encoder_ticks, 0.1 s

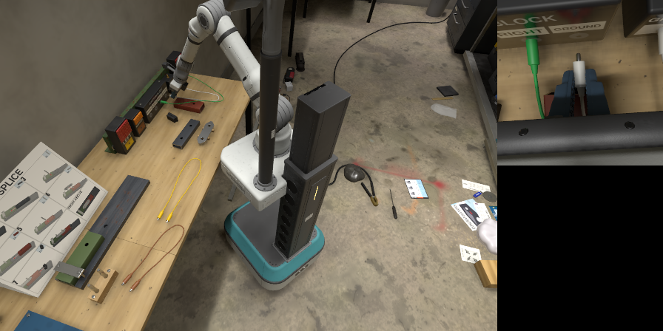R joints -10 42 103 51 15 -74, 675 150 50, 38 27 -89, 59 -80 1, 11. Torso joints 487. Base. Camera -565 578 985, 51 -37 -77, -60 -80 -2
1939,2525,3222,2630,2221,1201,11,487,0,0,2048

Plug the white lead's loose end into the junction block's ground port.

1938,2534,3212,2625,2222,1206,0,487,0,0,2048
